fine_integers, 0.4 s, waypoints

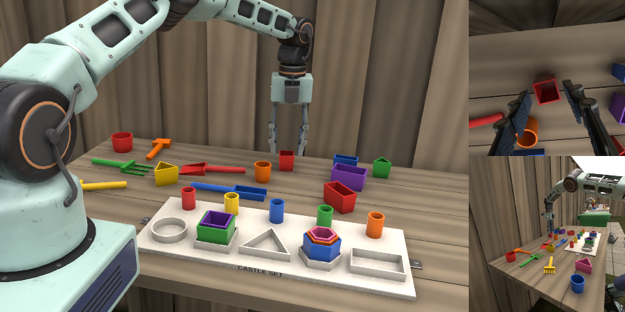R 652 -231 823, 0 0 -100, 17 -99 0, 54. Base. Camera -315 -345 1202, 89 23 -39, 26 -97 1
65228,-23078,82285,-31256,-2631,7,5358,0,0,0

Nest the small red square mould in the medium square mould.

65222,-23086,82198,-31260,-2637,-65,3356,-8,-4,1
